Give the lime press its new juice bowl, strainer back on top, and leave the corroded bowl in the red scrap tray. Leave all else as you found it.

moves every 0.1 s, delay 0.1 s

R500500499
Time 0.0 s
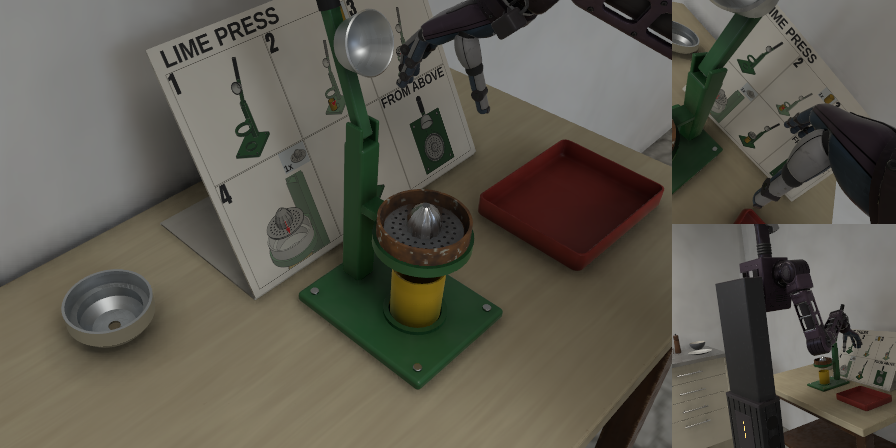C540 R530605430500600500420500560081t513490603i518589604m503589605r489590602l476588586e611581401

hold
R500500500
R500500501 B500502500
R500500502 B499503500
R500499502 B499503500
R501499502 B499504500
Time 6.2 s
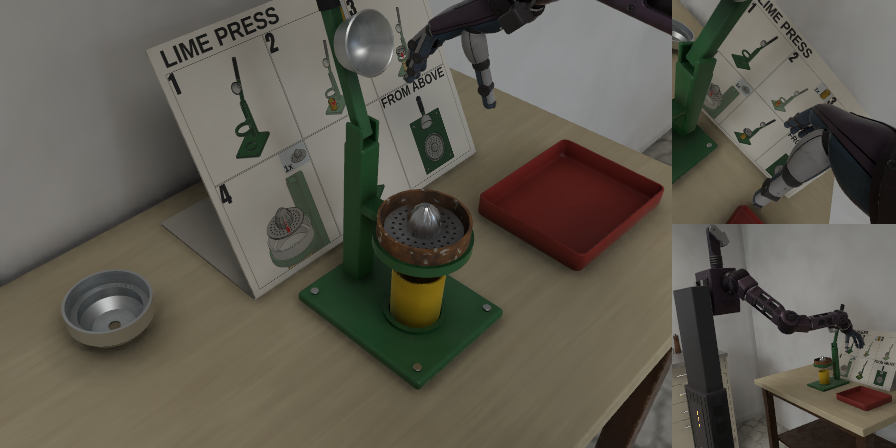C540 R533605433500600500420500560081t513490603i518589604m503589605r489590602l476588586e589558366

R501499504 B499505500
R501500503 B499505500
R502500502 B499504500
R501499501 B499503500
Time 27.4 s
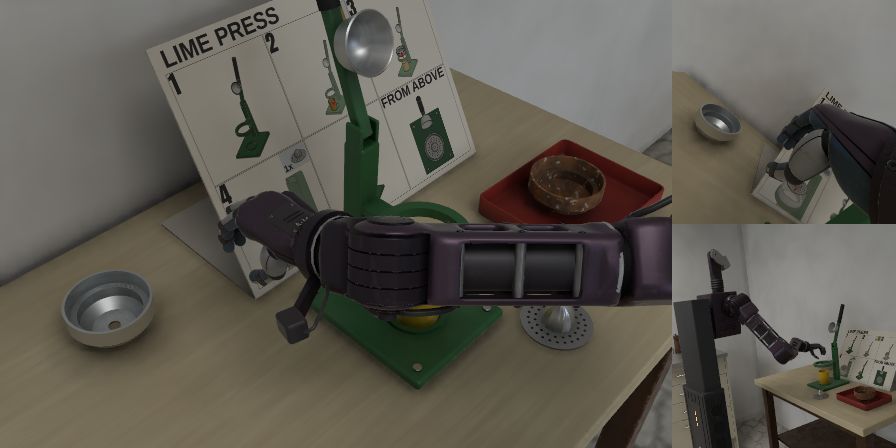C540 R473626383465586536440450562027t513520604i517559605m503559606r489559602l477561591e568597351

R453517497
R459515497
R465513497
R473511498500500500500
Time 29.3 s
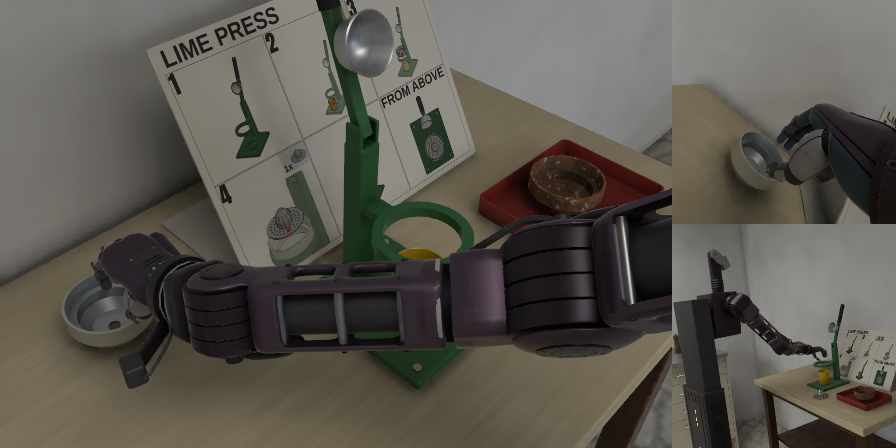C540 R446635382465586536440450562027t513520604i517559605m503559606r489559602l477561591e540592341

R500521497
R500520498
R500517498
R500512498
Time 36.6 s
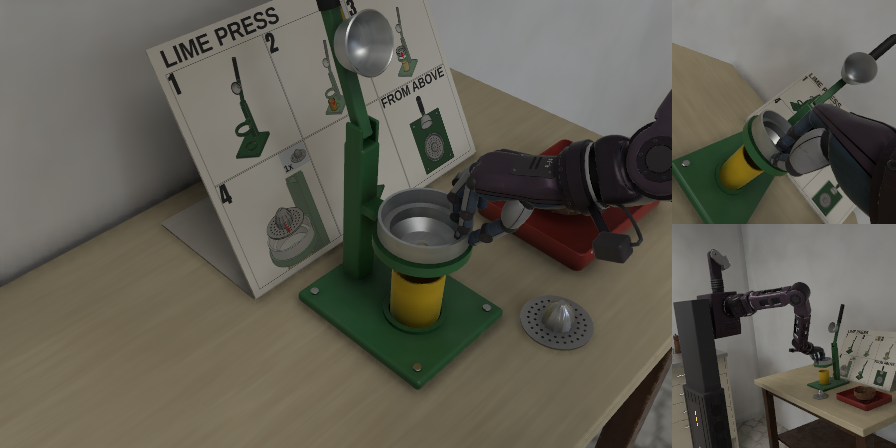C540 R532619388468593519416463540000t513531604i517542605m503544605r490552602l477540592e596529382

R500499499500500500500
hold
hold
Rt501507498i500498499m500499500
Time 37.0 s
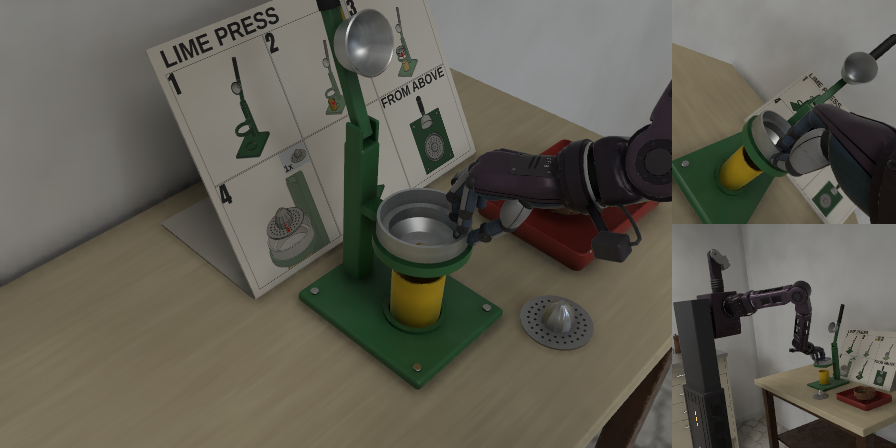C540 R532619388468593518416463540000t513531604i517542605m503544605r490552602l477540592e592527383

Rt500499500i500501500m500499500
Rt500498500i500502501m500502500r500502500l500502500
Rt500496500i500505501m500504500r500505500l499505500
Rt500491499i500514500m500511499r500511500l499511500
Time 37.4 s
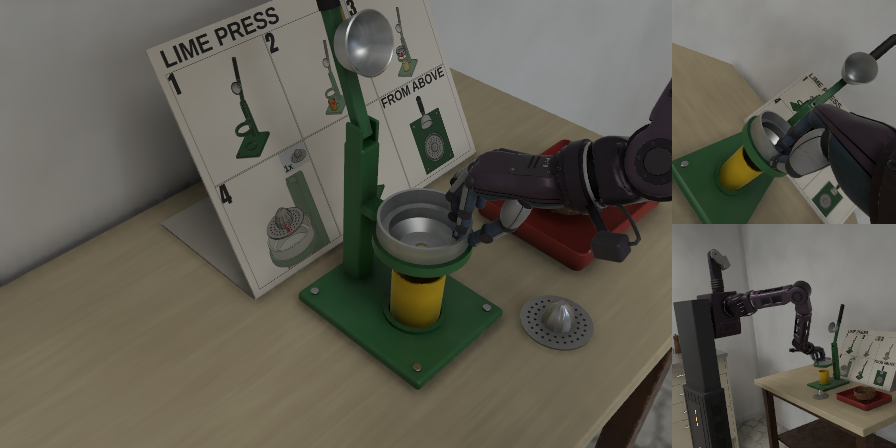C540 R532619388468593519416463540004t512528605i517543606m503545605r490553602l477541591e592527383

R500500499t500479499i500526499m500521500r500520501l500522501
Rt500484500i500522499l500522501
Rt500491500m500513500r500507500
Rr500498499l501509499
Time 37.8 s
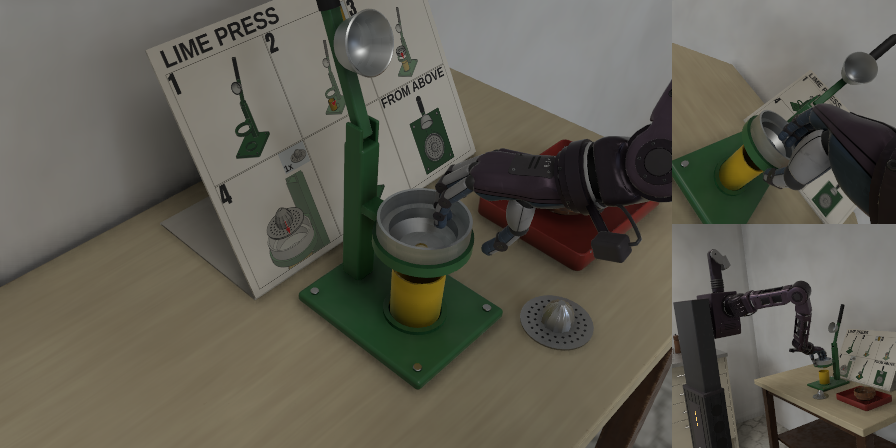C540 R532619388468593519416463540043t512511604i517567606m503565605r490572603l476564593e592527383

Ri501501500
Rl500503499
hold
R499495498l500501500
R499486498
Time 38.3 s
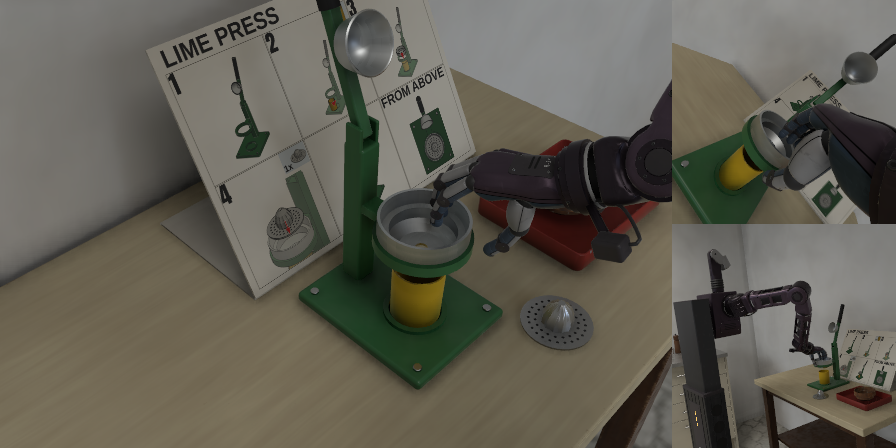C540 R532619388468593519416463540046t512510604i518569606m503569605r490569602l477570592e592527383

R502478505
R507476517
R513481531500500499500
R517490542499500498500
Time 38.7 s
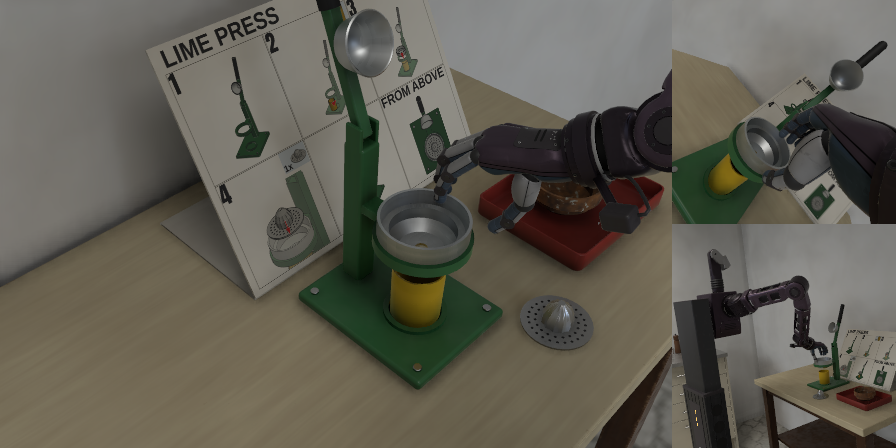C540 R534611392468593519416463540046t512510604i518569606m503569605r490569602l477571592e599519380

R519497549498500498500e520502494
R519500550498500497500e519508495
R519500551498500495500e511510498
R520499552498501495500e491504504
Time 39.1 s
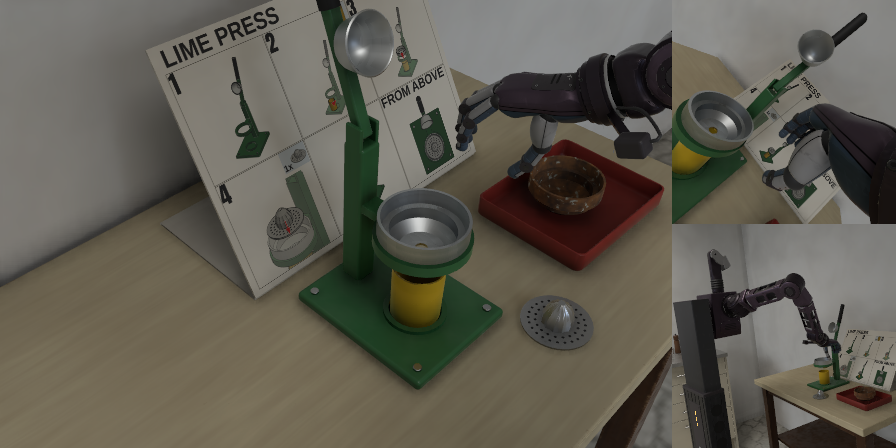C540 R541610410470594516415466540046t512510604i518569606m503569605r490569602l477571592e605520378

R521499551498501494500e470497509
R519499550497501494500e456500512
R516499542497500495500e460507510
R513499527498500496500
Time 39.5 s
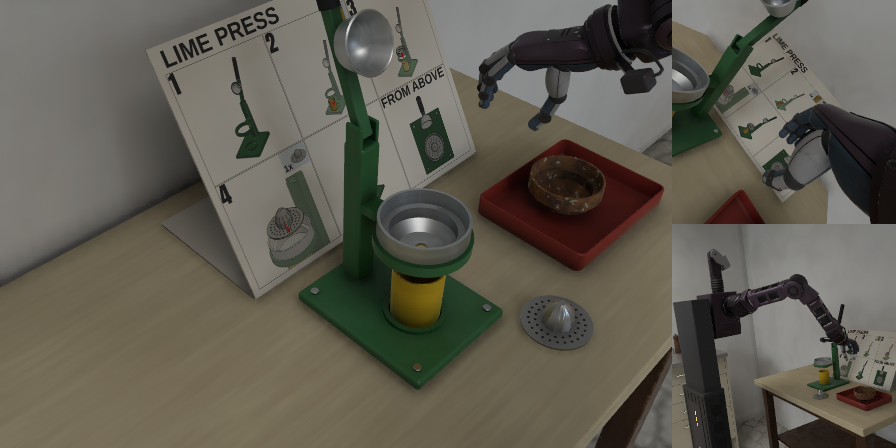C540 R551610434479597512413476542046t512510604i518569606m503569605r490569602l477571592e592521382

R513500517499500497500
R513501512498500498500e499514502
R513501508498500498500e520515498
R513501487498501496500e536499493
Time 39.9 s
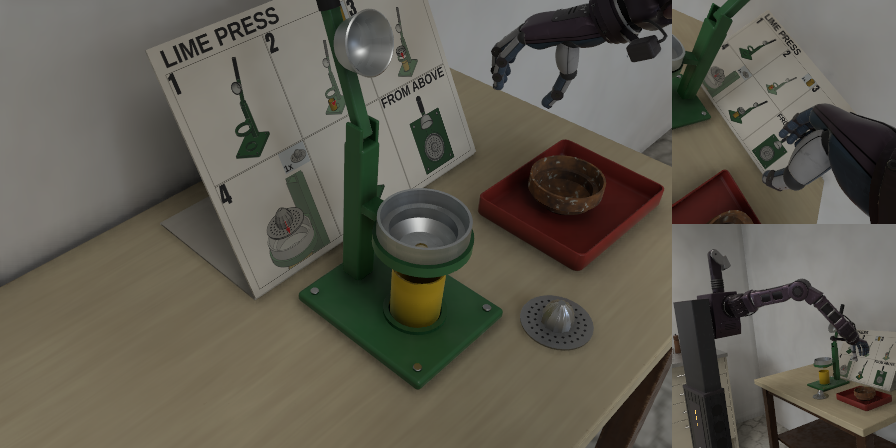C540 R556610441482598510412480542046t512510604i518569606m503569605r490569602l477571592e589524383

R510500463499501495500
R505501446498500494500
R503502442497500494500
R503503442496500495500
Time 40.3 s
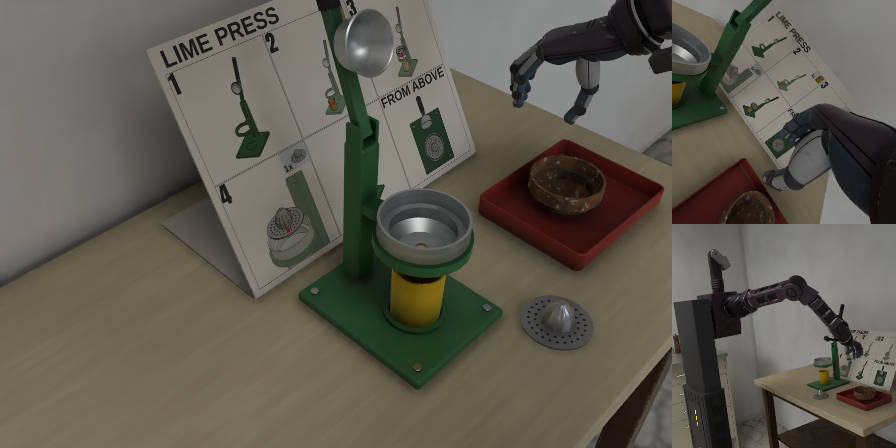C540 R560611430489599507411487543046t512510604i518569606m503569605r490569602l477571592e604520379

R503503445496500495500
R503503452497500496500
R503503459498500496500
R503504464498499497500
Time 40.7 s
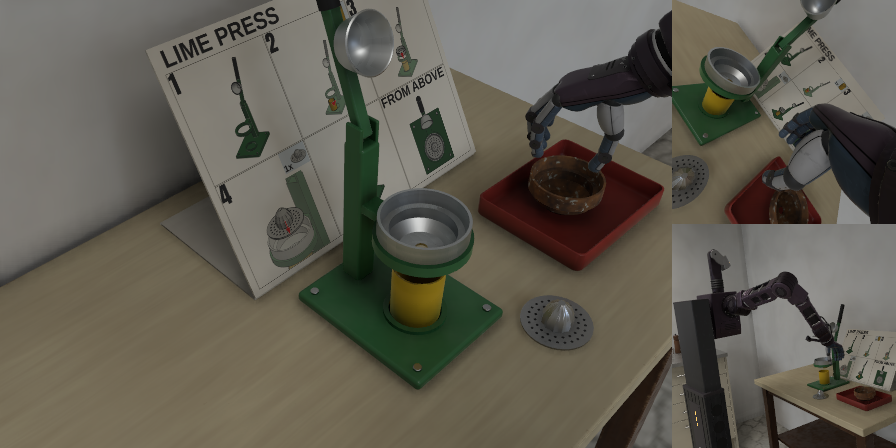C540 R562612409495600503411494544046t512510604i518569606m503569605r490569602l477571592e617518372

R502512464498499497500
R501525464497500497500e514524494
R500536471
R500543484
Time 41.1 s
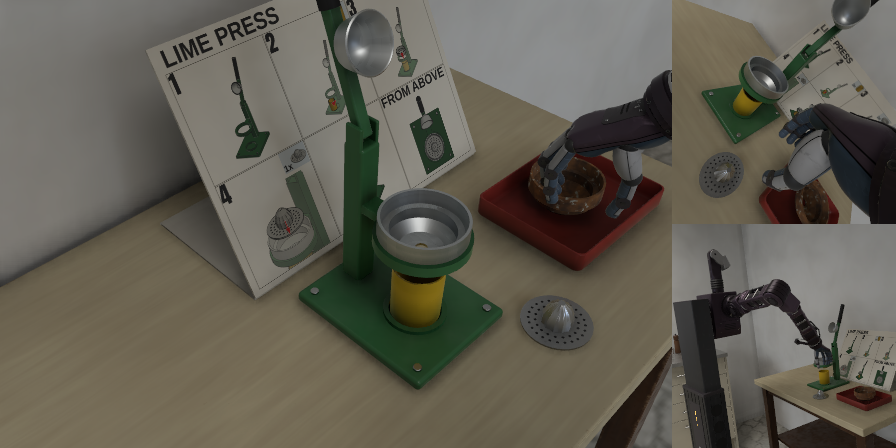C540 R563617394499600501410499544046t512510604i518569606m503569605r490569602l477571592e627526367

R499543494
R500538498
R500531498
R500523498
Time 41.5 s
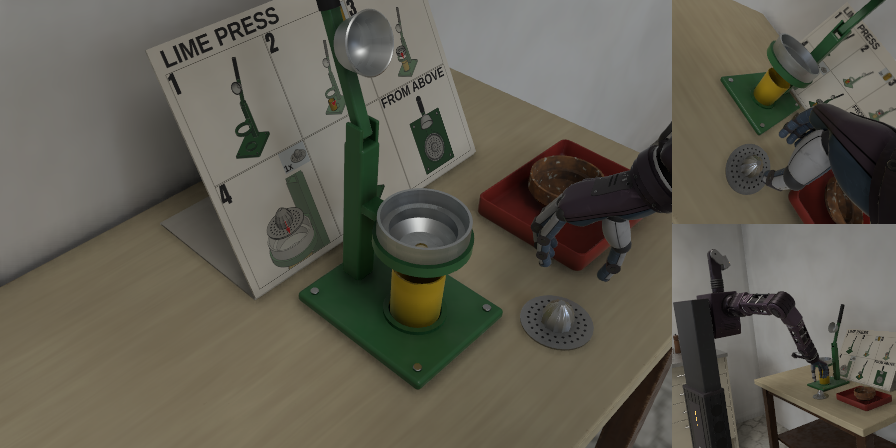C540 R563636390500600500410500544046t512510604i518569606m503569605r490569602l477571592e622539371

R500515499
hold
hold
R499499499
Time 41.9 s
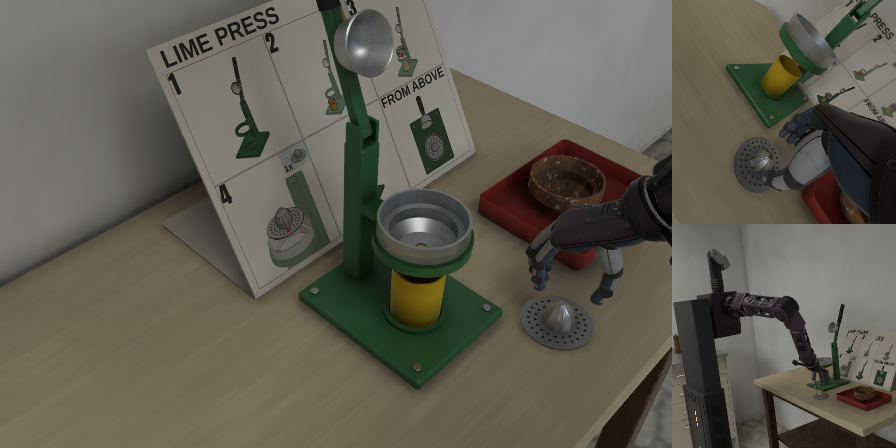C540 R563641390500600500410500544046t512510604i518569606m503569605r490569602l477571592e620542372

hold
R498500499
R498507499
R498516500
R499520500
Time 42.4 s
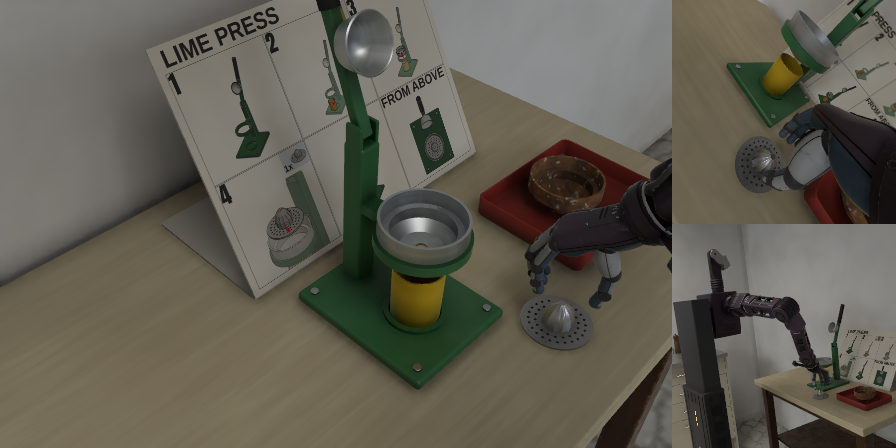C540 R563643390500600500410500544046t512510604i518569606m503569605r490569602l477571592e619542372

R498520499
R498516499
R499512499
R499506500501500499500
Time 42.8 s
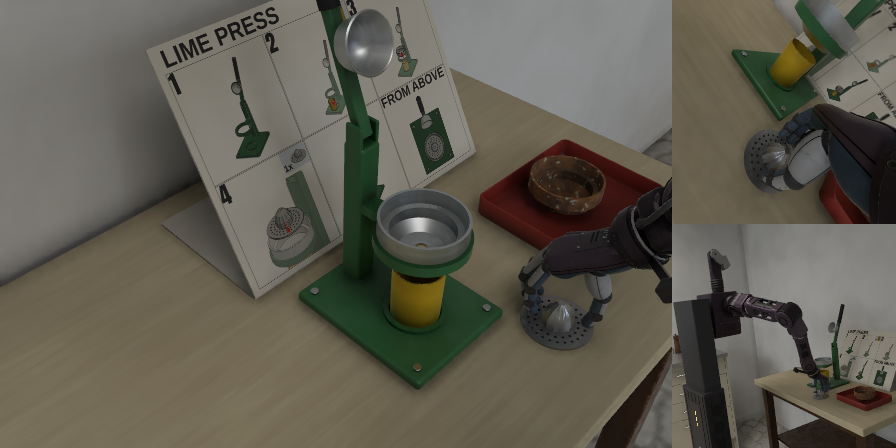C540 R562651390499600499410500544046t512510604i518569606m503569605r490569602l477571592e615548373

hold
hold
hold
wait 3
R499499500
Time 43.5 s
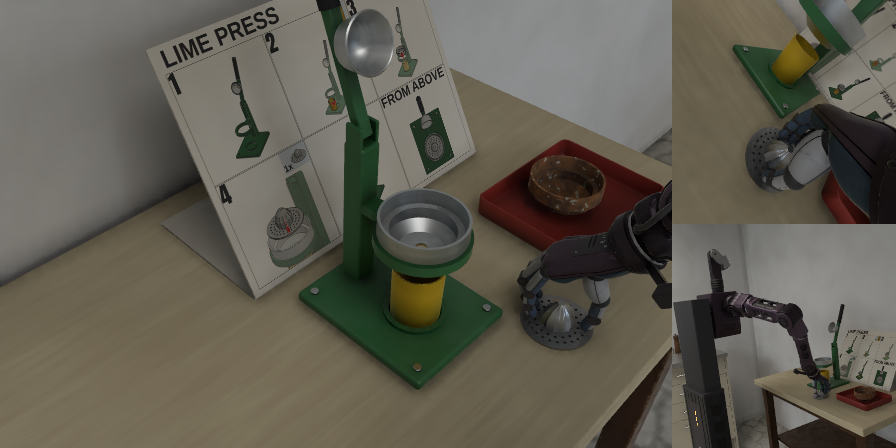C540 R562652391500600500410500544046t512510604i518569606m503569605r490569602l477571592e614549374

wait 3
Rt500505500i500495499m500495500r499495500l500495500
hold
Rt500505500i500495500m500495500r500495500l500496500
Rt500504500i500496500m500495500r500496500l500495500
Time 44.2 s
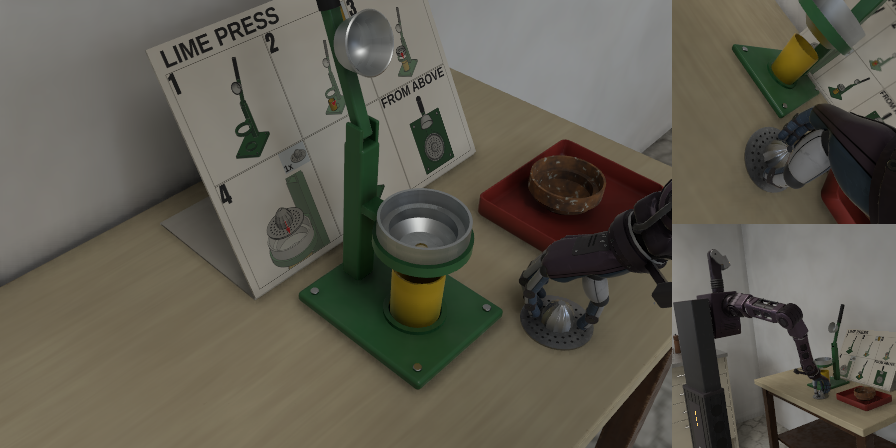C540 R562652391500600500410500544038t512514604i518564605m503564605r489565602l477566592e614549374

R499499499t500504500i500496500m500495500r500496500l500495500
Rt500504500i500495500m500495500r500496500l500495500
Rt500504500i500496500m500495500r500496500l500495500
Rt500501500i499500500m501500500r500495500l500496500
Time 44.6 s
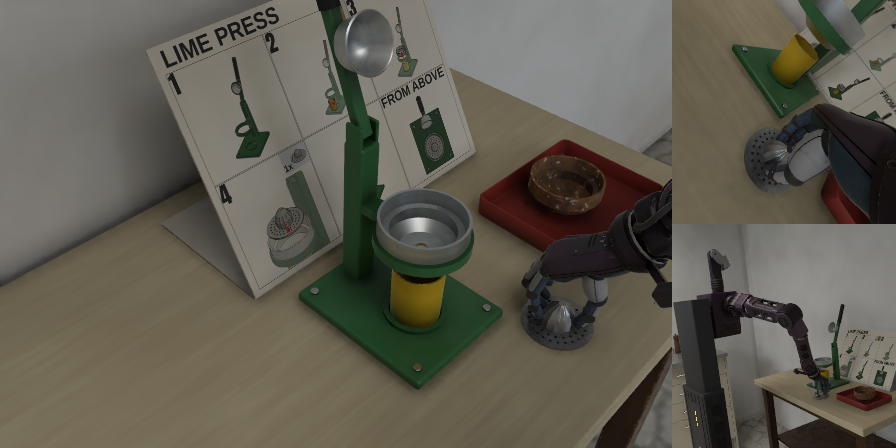C540 R562652391500600500410500544030t513517604i518560605m503559605r489560602l477561592e614549374

Rt500506499i500499499m501499499
Rt501511498i500496499m500498499
Rt501512497i500495499m500497499
Rt501512498i500493499m500495499r500498500l500498500
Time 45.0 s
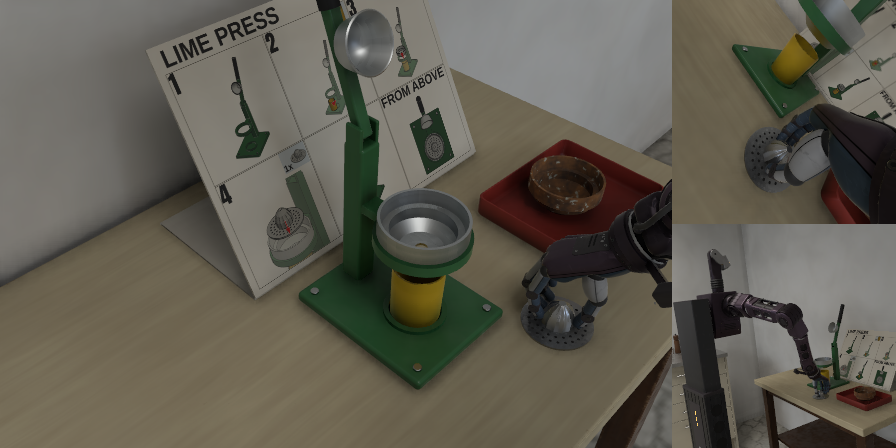C540 R563652391500600500410500544029t513519604i518560605m503560605r489556602l477557592e614549374

R499494499
R499484499
R499472499
R499461499
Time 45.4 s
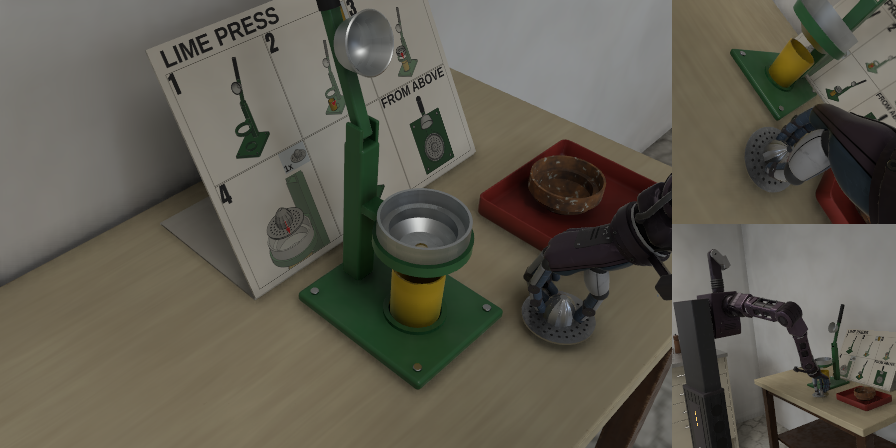C540 R563646391500600500410500544028t513519605i518560605m503560606r489554602l477556592e617545373

R499456499
R498456498
R498457499
R497453500
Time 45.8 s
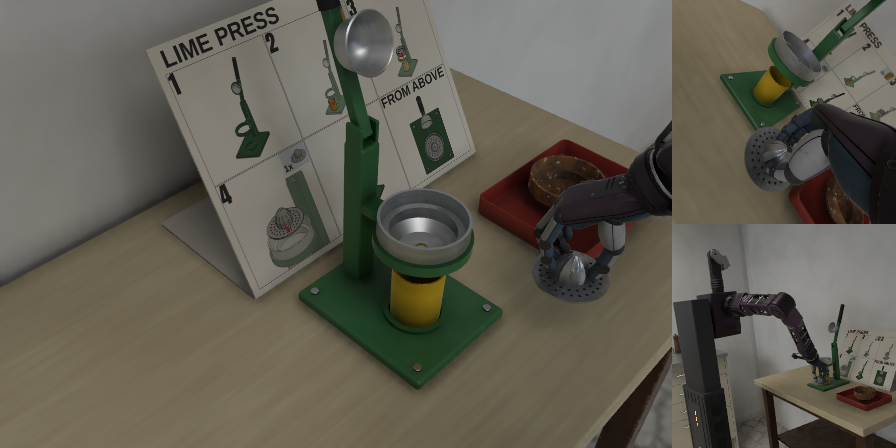C540 R562631390500600500410500544028t513519605i518560605m503560606r489554602l477556592e624538369

R493450500
R479456499e498475499
R464468499e489491508
R452483500
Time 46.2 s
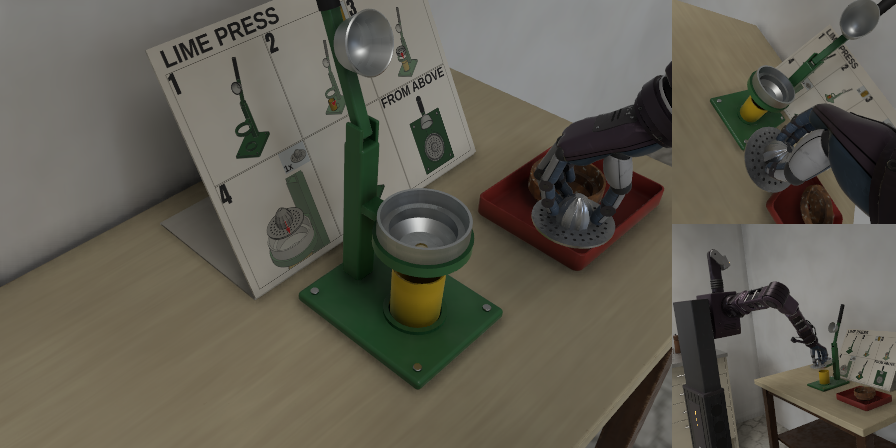C540 R558613391501600500410501544028t513519605i518560605m503560606r489554602l477556592e628527366

R446493502500500501500
R448500502
R452500501500500501500
R459500500
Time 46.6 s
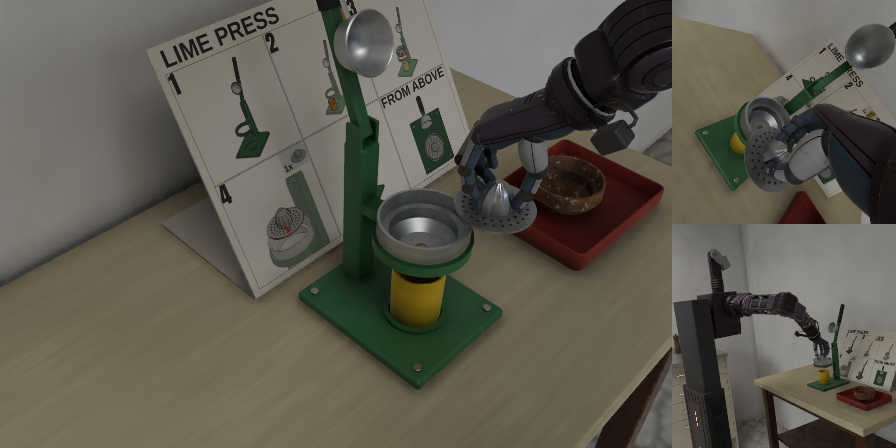C540 R535611392501600499410501544028t513519605i518560605m503560606r489554602l477556592e617541373

R465499500
R473499500
R480499500
R489499499
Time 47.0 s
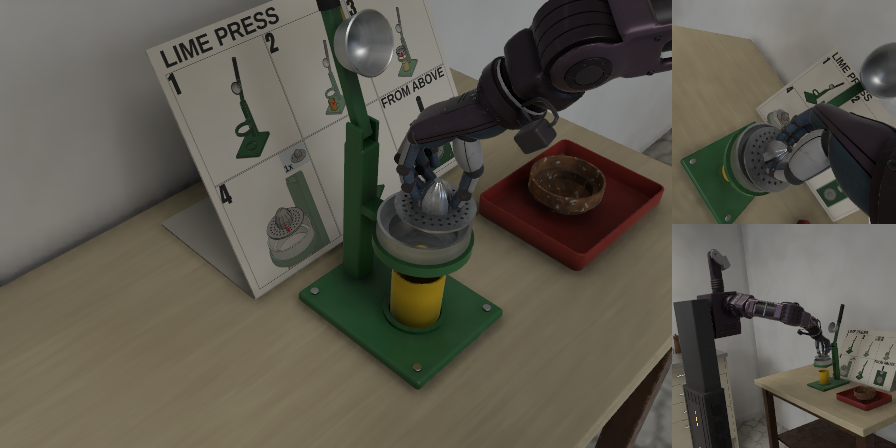C540 R524611392500600499410500544028t513519605i518560605m503560606r489554602l477556592e610549376

hold
hold
hold
hold
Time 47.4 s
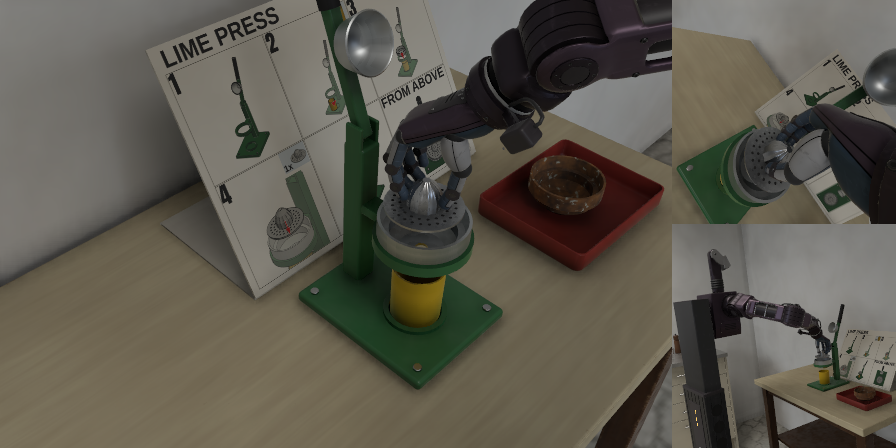C540 R522610392500600500410500544028t513519605i518560605m503560606r489554602l477556592e608551376

R499500499
R500500499
R500500498
hold
hold
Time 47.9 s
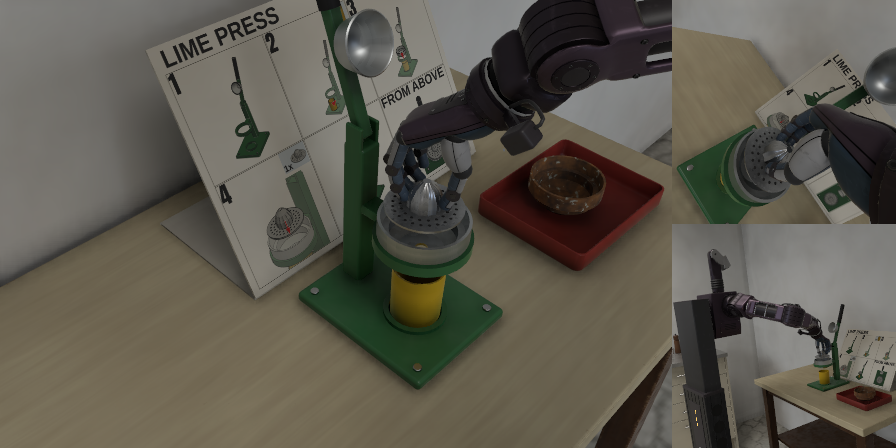C540 R522611392500600500410500544028t513519605i518560605m503560606r489554602l477556592e608551376

hold
R500506499
R500512500
R501515500
R501513500
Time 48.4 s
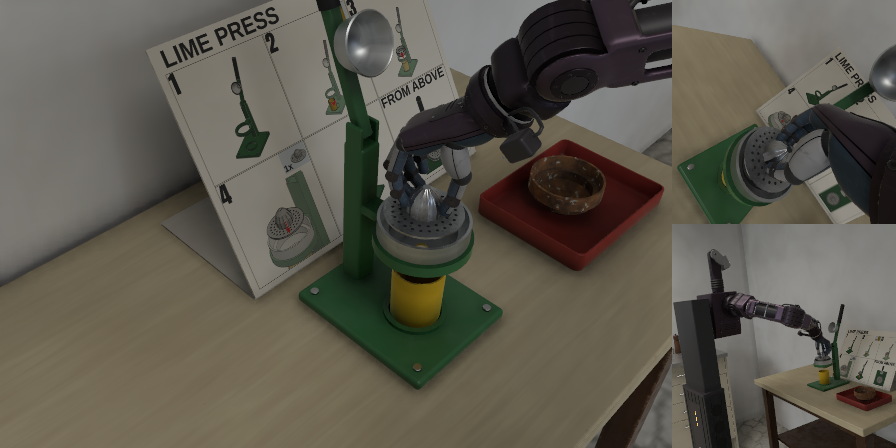C540 R522613392500600500410500544028t513519605i518560605m503560606r489554602l477556592e608552376

R500511499
R500508499
hold
hold
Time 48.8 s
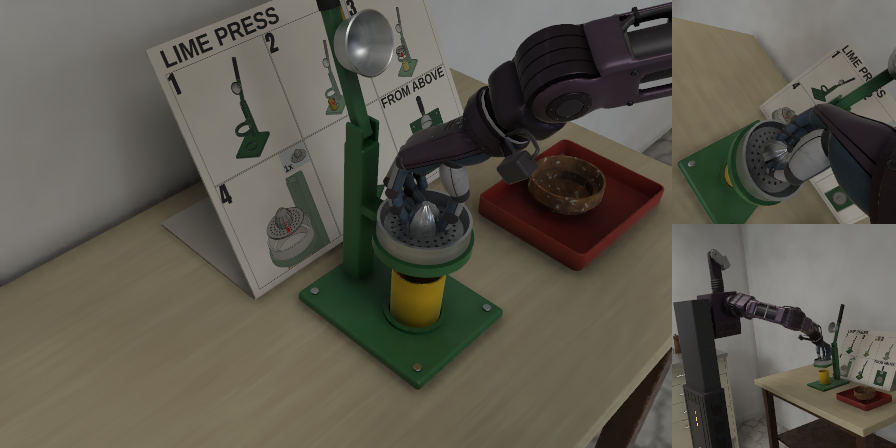C540 R523618393500600500410500544028t513519605i518560605m503560606r489554602l477556592e607554376

hold
Rt500508498i499495499m500496499
Rt500503500i500498500m500499500
Rt500499500i500501500m500501500r500501500l500501500
Rt500497500i500503500m500503500r500504500l500504500
Rt500495500i500505500m500505500r500506500l500506500
Rt500489500i500510500m500510500r500512501l500515500
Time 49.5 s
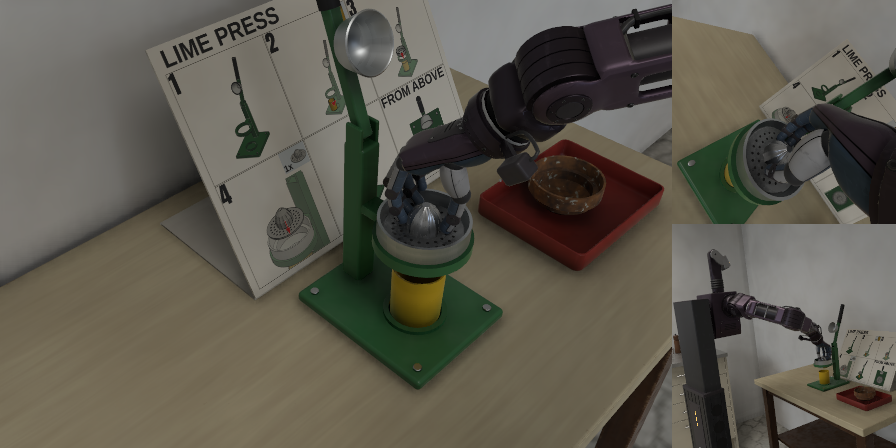C540 R523618393500600500410500544033t513517605i518562605m503562606r489556602l477558592e607554376

R499500499t500492500i500507500m500508500r500513500
Rt500496500m500504500
hold
hold
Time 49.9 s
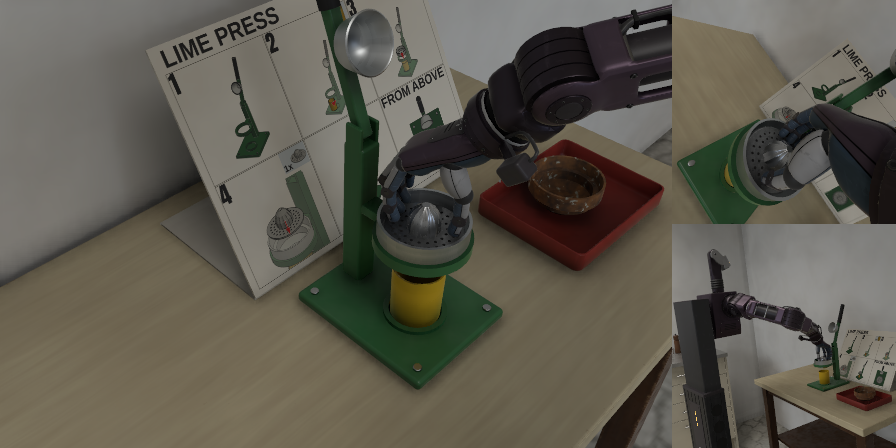C540 R523619393500600500410500544049t513508605i518570605m503570606r489570602l477572592e607554376

R500498499
R500490499
R500479498
R503469495
R508463490
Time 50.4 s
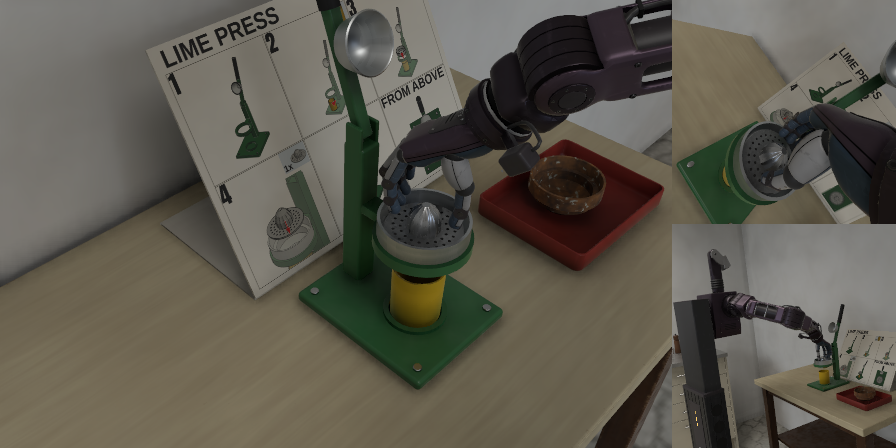C540 R523615393500600500410500544049t513509605i518570605m503570606r489570602l477572592e608552376

R518467481
R525475473
R527483471
R524487474
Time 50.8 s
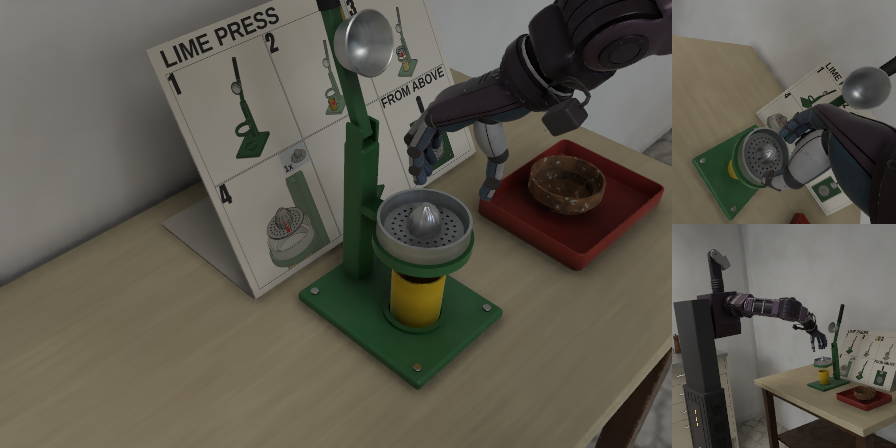C540 R529602386500600500410500544049t513509605i518570605m503570606r489570602l477572592e615542374

R519491479
R514493484
R508497490
hold
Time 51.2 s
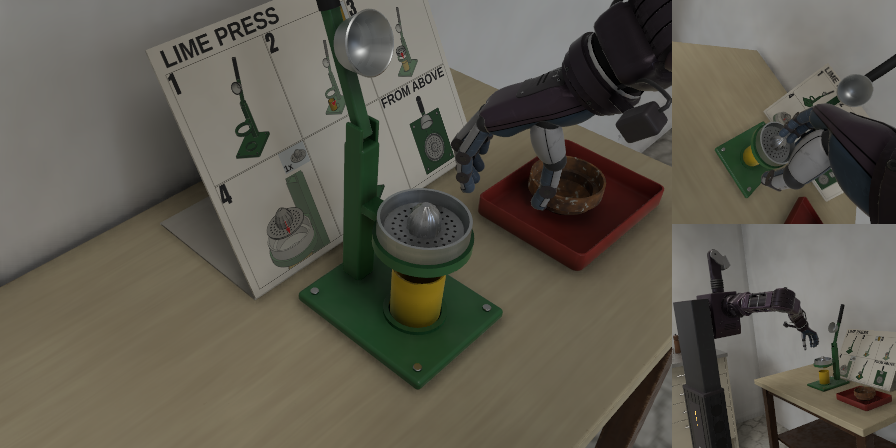C540 R538597377500600500410500544049t513509605i518570605m503570606r489570602l477572592e623531370

hold
hold
hold
hold
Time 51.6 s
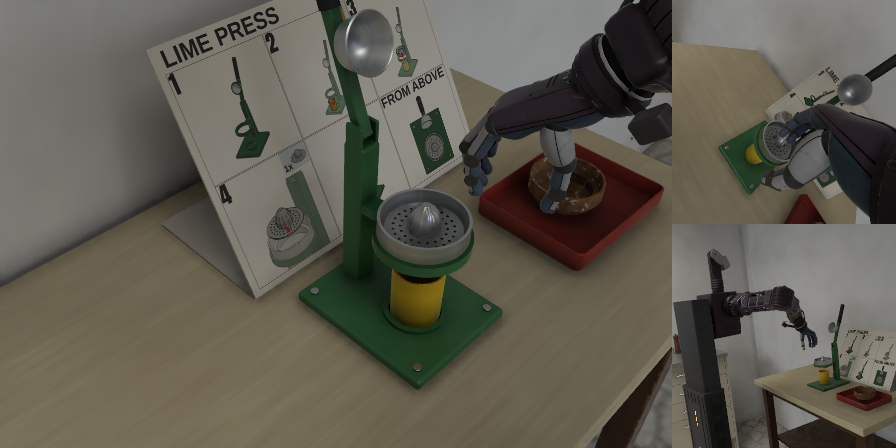C540 R538597376500600500410500544049t513509605i518570605m503570606r489570602l477572592e623531370

hold
R498500500
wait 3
R500499499
hold
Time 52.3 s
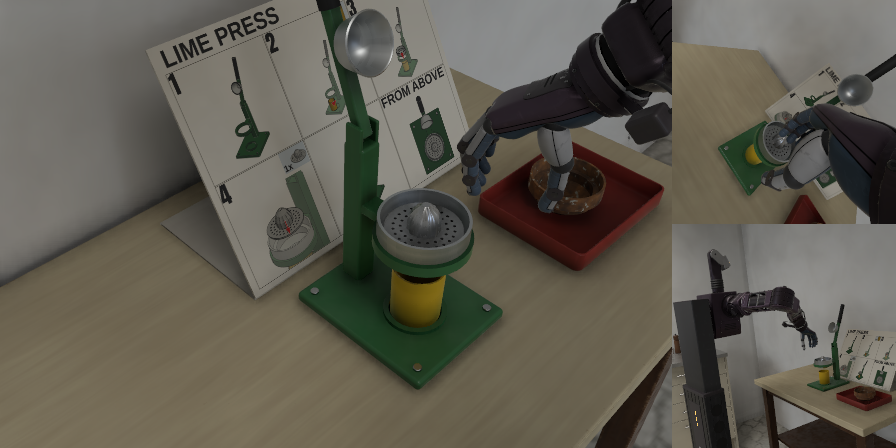C540 R538597377500600500410500544049t513509605i518570605m503570606r489570602l477572592e622531370

hold
hold
R499500499
hold
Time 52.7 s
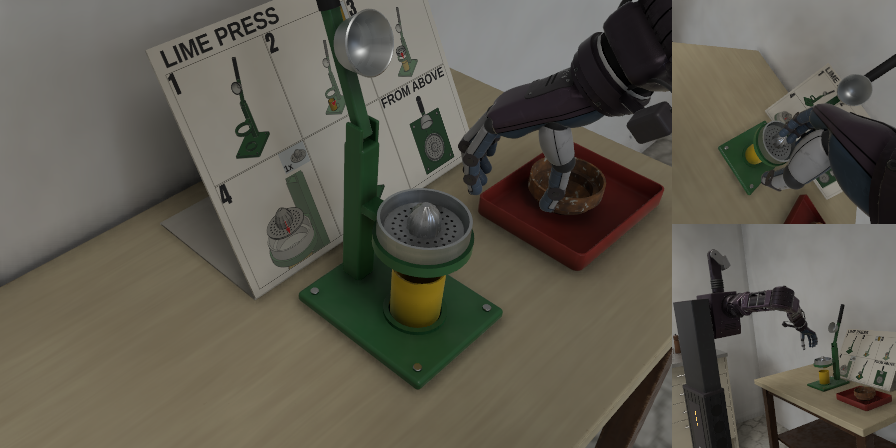C540 R538597377500600500410500544049t513509605i518570605m503570606r489570602l477572592e623531370

hold
hold
hold
hold
